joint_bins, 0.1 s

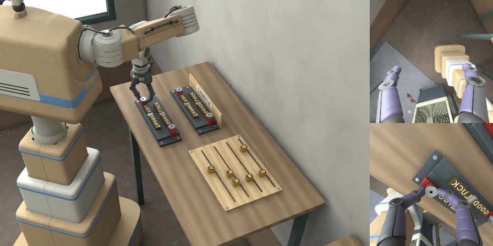R joints 91 39 -120 122 -64 -15 -90, 285 -268 41, 0 0 -100, -20 -98 0, 19, tips 0 -18 145, 0 18 146. L joints 136 41 -122 117 -74 29 -109, 347 299 276, 0 0 -100, 0 -100 0, 126, tips 0 75 146, 0 -74 147. Torso joints 546. Base. Camera -1051 -837 1239, 70 21 -68, 28 -96 0

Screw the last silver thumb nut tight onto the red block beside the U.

126 129 131 128 126 128 167 9 128 128 128 128 128 128 128 128 128 128 128 128 128 255 128 128 128 128 128 128 128 128 128 128
